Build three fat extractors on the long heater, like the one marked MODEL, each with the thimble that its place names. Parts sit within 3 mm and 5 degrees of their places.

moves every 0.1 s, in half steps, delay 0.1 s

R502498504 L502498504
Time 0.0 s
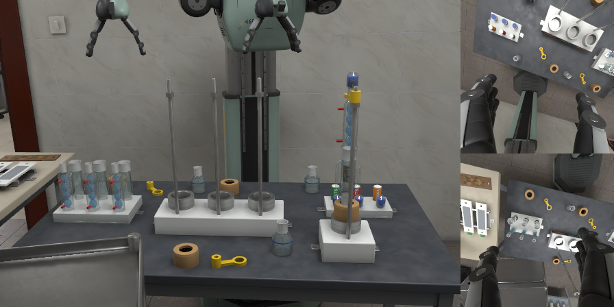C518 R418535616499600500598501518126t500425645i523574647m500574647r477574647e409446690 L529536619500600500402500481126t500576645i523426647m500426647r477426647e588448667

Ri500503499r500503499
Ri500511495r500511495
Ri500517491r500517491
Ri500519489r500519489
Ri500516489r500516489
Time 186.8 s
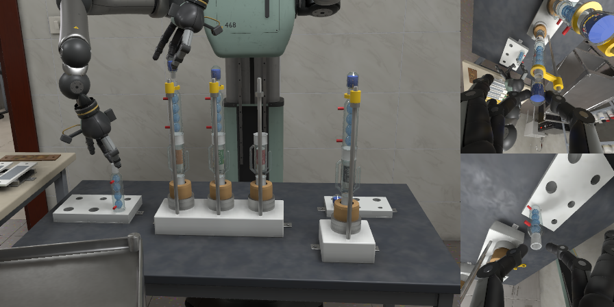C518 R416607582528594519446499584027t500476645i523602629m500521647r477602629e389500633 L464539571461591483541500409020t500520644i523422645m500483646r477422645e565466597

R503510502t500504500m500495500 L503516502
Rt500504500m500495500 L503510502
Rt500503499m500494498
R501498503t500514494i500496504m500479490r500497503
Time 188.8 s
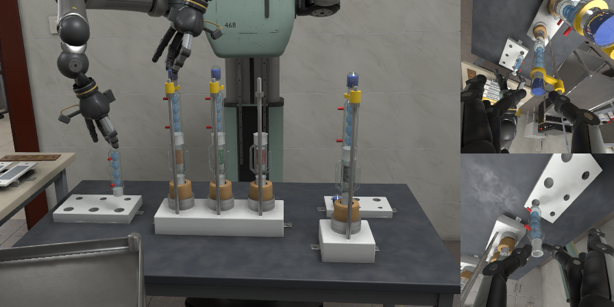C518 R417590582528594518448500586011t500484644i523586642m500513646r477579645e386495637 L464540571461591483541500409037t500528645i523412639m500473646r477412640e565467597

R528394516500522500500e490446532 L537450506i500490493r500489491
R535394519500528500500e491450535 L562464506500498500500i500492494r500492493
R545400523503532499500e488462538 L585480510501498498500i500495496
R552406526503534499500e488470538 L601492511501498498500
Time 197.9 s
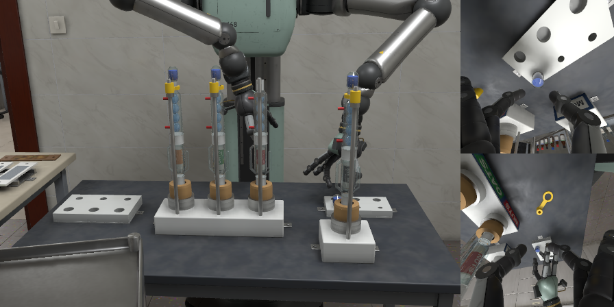C518 R520603600532594490529500596034t500473645i523602629m500525647r477603629e432498603 L574629582480597483564500423039t500529645i523397629m500472646r477398629e642513620

R518598505498484499500
R513590506498490499500
R508578506498494499500
R505562503
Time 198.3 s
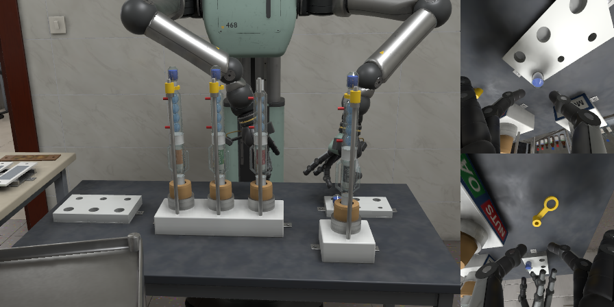C518 R524625601533594495517500599034t500473645i523602629m500525647r477603629e440512601 L574629582480597483564500423039t500529645i523397629m500472646r477398629e642513621

R501548503
R501530503
R501518503
R499508502
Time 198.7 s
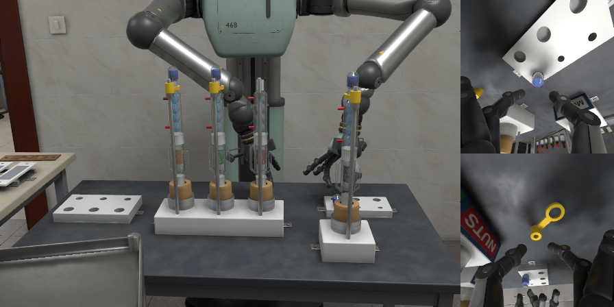C518 R525637601533594495516500599034t500473645i523602629m500525647r477603629e442521602 L574629582480597483564500423039t500529645i523397629m500472646r477398629e642513621

hold
hold
R499498502
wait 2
R500498500
hold
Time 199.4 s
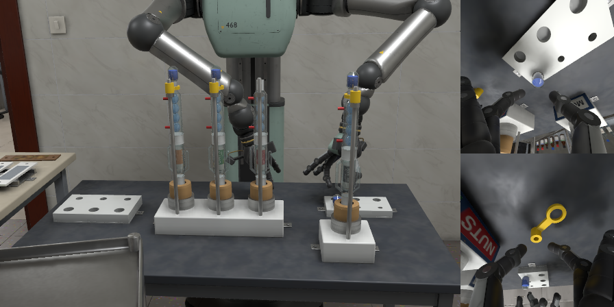C518 R525638601533594494516500599034t500473645i523602629m500525647r477603629e443522602 L574629582480597483564500423039t500529645i523397629m500472646r477398629e642513621

hold
hold
R502512501
R503524499t500501500m500498500e499532509
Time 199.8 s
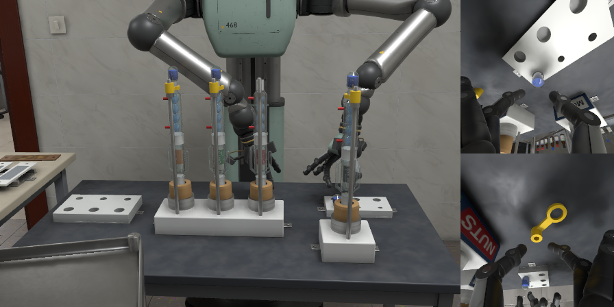C518 R525638601533594494516500599034t500473645i523602629m500525647r477603629e443522602 L574629582480597483564500423039t500529645i523397629m500472646r477398629e642513621

R500528500t500504500m500495500e497540512
R497528501m500495500e502528508
R499518502t500504500m500495500
R501508503t500504500m500495500
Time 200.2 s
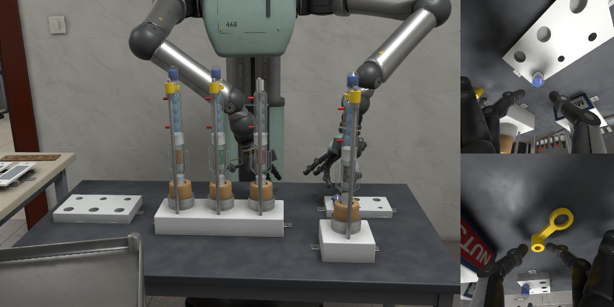C518 R526644601533594495516500599027t500476645i523602629m500521647r477603629e443528604 L574629582480597483564500423039t500529645i523397629m500472646r477398629e642513620

R499502504t500504500m500495500
R498500503t500504500m500497500
Rt500503499m500495498r500499501
R499496502t500509497i500497502m500485494r500497503
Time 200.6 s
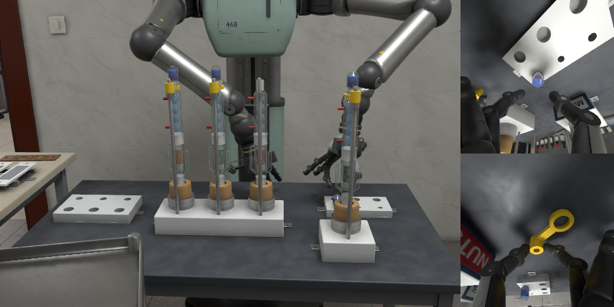C518 R526645601533594495516500599019t500480645i523602629m500517647r477603629e443529604 L574629582480597483564500423039t500529645i523397629m500472646r477398629e642513620

R499488502t500510496i500494505m500483493r500494505
R499478502i500494505m500485494r500493506
R497460501i500494505m500487495r500493505
R496440499t500509497i500494505r500494505
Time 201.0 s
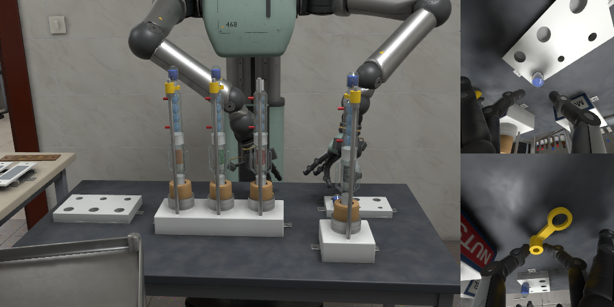C518 R526642601533594495516500599015t500481644i523597634m500514646r477597634e443528604 L574629582480597483564500423039t500529645i523397629m500472646r477398629e642513620

R492420497500504500500t500505499i500493505m500493498r500493505
R489408495500508500500i500494504r500493504
R486400493500512500500m500492497r500496503e477430494
R484398492502514501500t500506498i500496502m500490496r500496502
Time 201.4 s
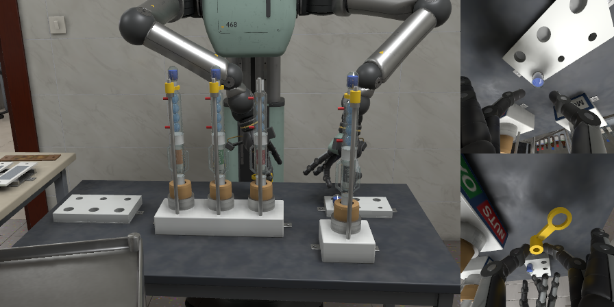C518 R524624600533594493520501598016t500481644i523589640m500515646r477588640e438518603 L574629582480597483564500423039t500529645i523397629m500472646r477398629e642513620

R485396490502518501500t500507498i500496502m500489496r500496502
R485394490500520500500t500508498i500496502m500488496r500498501
R484396492500522500500t500509497i500495502r500497502
R484398492500522500500i500495502m500487495r500496502e486426510
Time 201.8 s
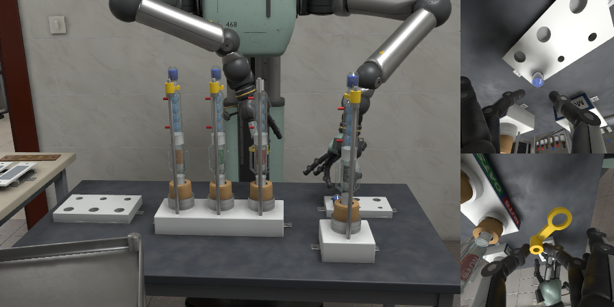C518 R521601597532594488534500594015t500482645i523584642m500515646r477585642e432502603 L574629582480597483564500423039t500529645i523397629m500472646r477398629e642513620

R485398487500522500500t500508497i500495502m500488495r500498501
R486394485500520500500t500506498i500496502m500489496
R484394484502522501500m500491497r500499500
R485398480502522501500t500505498
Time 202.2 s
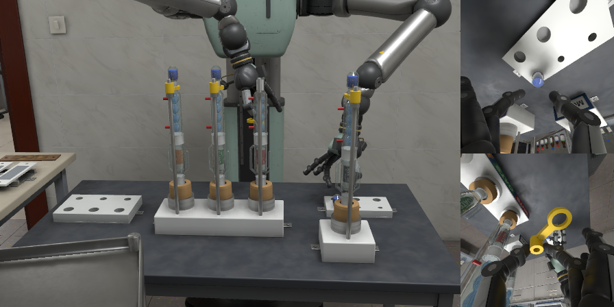C518 R518578593530594483549500587015t500482644i523579645m500515646r477582644e428487606 L574629582480597483564500423039t500529645i523397629m500472646r477398629e642513621

R486400474500522500500m500492497e495436521
R488400468500522500500i500501499r500498500
R490404462500522500500t500504499i500503499m500494498r500500499
R491410453500520500500t500503499i500506497r500503498
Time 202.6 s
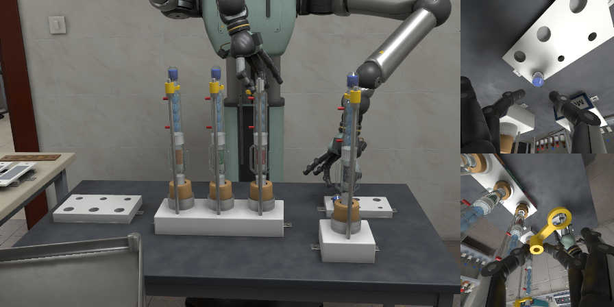C518 R516557587527594479563500578016t500482644i523578645m500515646r477579644e426473611 L574629582480597483564500423039t500529645i523397629m500472646r477398629e642513620

R493416439499520502500i500506497m500495498r500506498
R496430432499520502500t500503499i500507496r500507497
R500442425500518500500i500506497r500506497e529472503
R503456425500514500500i500505497m500495499r500504497
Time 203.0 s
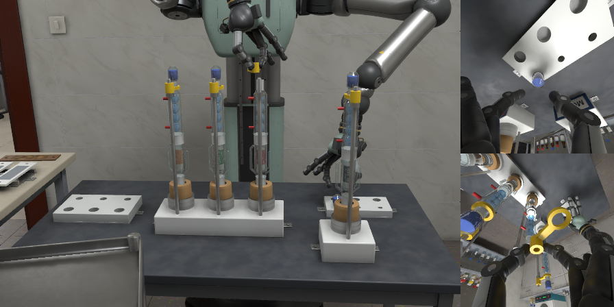C518 R515540573523594475574500567017t500481644i523585641m500515646r477586641e428465614 L574629582480597483564500423039t500529645i523397629m500472646r477398629e642513620

R501466431500510500500i500503498r500503498
R500476440498508499500
R499486448
R499496458
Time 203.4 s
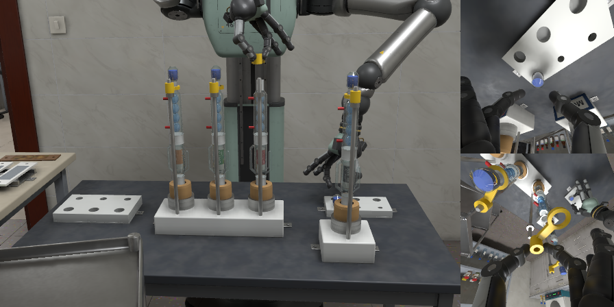C518 R516533557521594473579500562017t500481644i523589639m500516647r477589639e435462613 L574629582480597483564500423039t500529645i523397629m500472646r477398629e642513620

R498508474500502500500
R498518489
R498518499
R498512503
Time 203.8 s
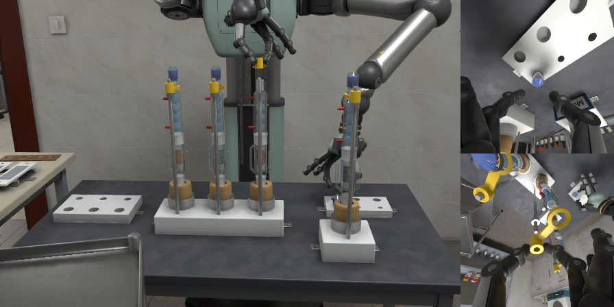C518 R516536552521594474579500561017t500481644i523589639m500516647r477590639e438463611 L574629582480597483564500423039t500529645i523397629m500472646r477398629e642513620

R498506503
hold
hold
hold
R499500502502500501500 L499514502
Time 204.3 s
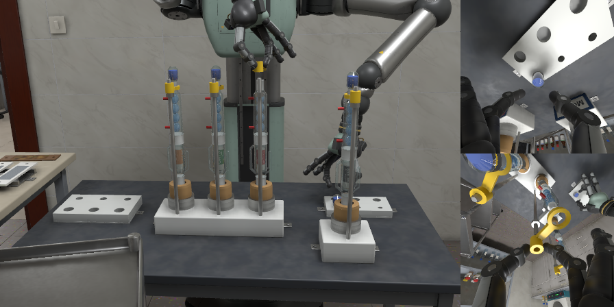C518 R516538552521594473579500561017t500481644i523589639m500516647r477590639e438464611 L574629582480597483564500423039t500529645i523397629m500472646r477398629e642513620

R500500500504500501500 L499532502t500499500m500501500
R500502500507500500500 L499540502t500496500m500504500
R500504500509502501500 L499536502m500508500
R497506501506502502500 L497522501t500496500m500504500
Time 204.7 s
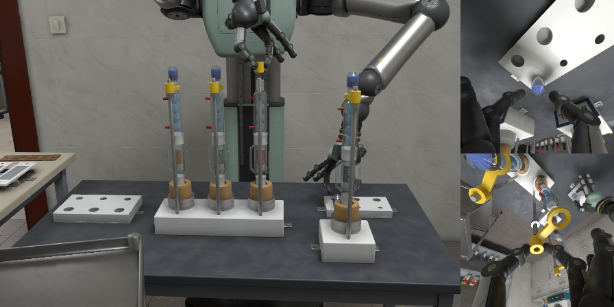C518 R516538552520595476579498561017t500481644i523589639m500516647r477590639e440464610 L574635582480597483564500423037t500528645i523397629m500473646r477398629e640516619

R499508502506500502500 L499510502t500496500m500504500
R499508502506500502500 L499502502t500496500m500504500
R499510502506502502500 Lt500496500
R497514501 Lt500498500
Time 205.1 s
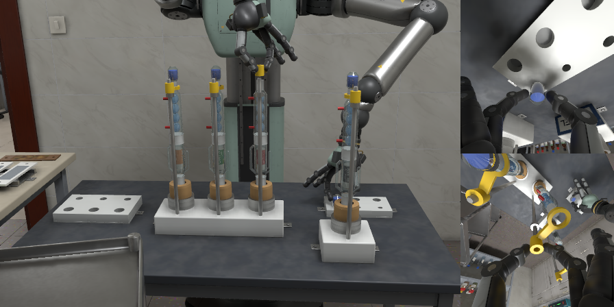C518 R516540551519596481580496560017t500481644i523589639m500516647r477590639e443465609 L574638582480597483564500423026t500523645i523397629m500479646r477398629e639518619

R497518501 Lt500489497i500502502m500517494r500503503
R498524503 Lt500480492i500505504m500529486r500505504
R498528503 Lt500479491i500508506m500530485r500506505
R498518503 Lt500481493i500506505m500527488r500506505
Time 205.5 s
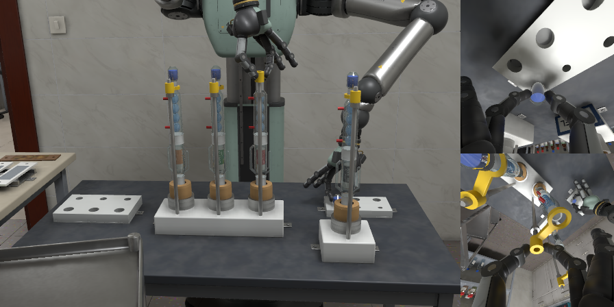C518 R516544551518597483580496560017t500481644i523589639m500516647r477590639e443468608 L574638582480597483564500423020t500521644i523400631m500483646r477400631e639518619

Lt500484494i500506505m500524490r500506505
Lt500485495i500507505m500522491r500507505
Lt500487496i500506504m500520492r500507504
Lt500488496m500519493r500507504
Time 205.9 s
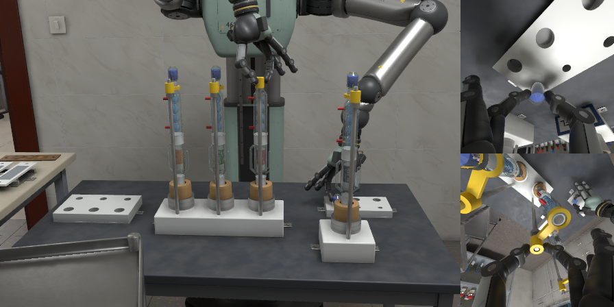C518 R516547551518597482580496560017t500481644i523589639m500516647r477590639e443469607 L574638582480597483564500423020t500520644i523408638m500482646r477407637e639518619

Lt500489496i500504503m500517493r500507504
Lt500490496i500505503m500516494r500507504
Lt500491497i500503502m500515495r500507504
R497498505 Li500500499m500514495
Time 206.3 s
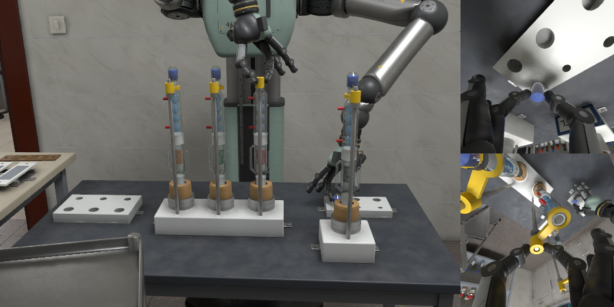C518 R516547551518597482580496560017t500481644i523589639m500516647r477590639e443469607 L574638582480597483564500423020t500520644i523413641m500482646r477416642e639518619

Li500500499r500504501
Lt500492497i500501501
Li500505503m500513495r500501500
R498502503500498500500e504498501 Li500504502
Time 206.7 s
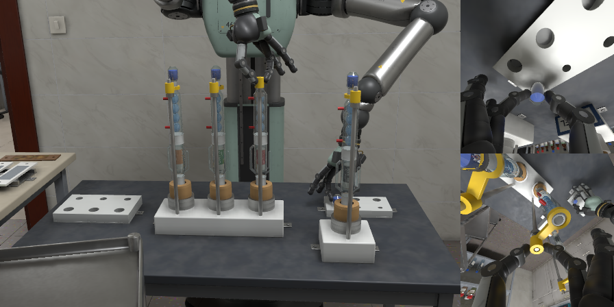C518 R516547551518597482580496560017t500481644i523589639m500516647r477590639e443469607 L574638582480597483564500423020t500520644i523414642m500482646r477422645e639518619

R498508503e506500499 Li500499499
R498512503500498500500t500501500i500501500m500497499 Li500500499
R498512503t500501500i500499500m500500501 Lt500491497i500502501m500514495
R496508502t500499500i500499500m500501500 L499494502
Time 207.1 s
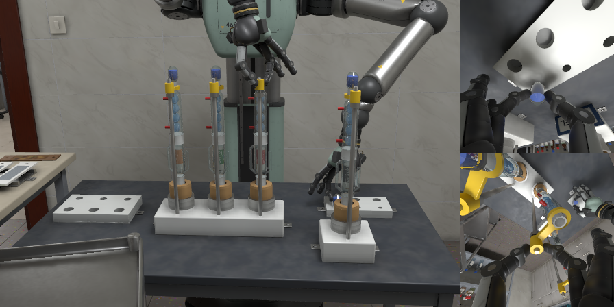C518 R516549551518597483579496561017t500481645i523590639m500516647r477590639e443469607 L574638582480597483564500423021t500521644i523417643m500482646r477422645e639518619

R498504503 L499484502i500504502
Rt500498500m500501499 L497466501e503482499
R498500503i500501500m500501500 L497448501e508472503
R498492503t500495500i500502500m500505500r500501499 L492428502e511462505
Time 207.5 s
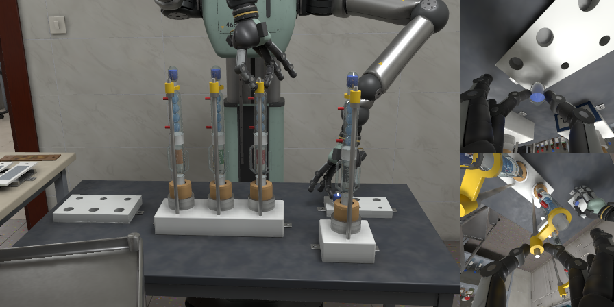C518 R516550551518597483579496561020t500480645i523589639m500517647r477590639e443470607 L574635582480597483564500423020t500521644i523421645m500482646r477422645e640516619

R498482503t500493500i500507496m500509500r500507496 L484410499
R497464505i500509494m500507500r500509493 L473396496
R492448509t500497500i500508493r500509493 L468394497
R481438524i500506495 L465394495
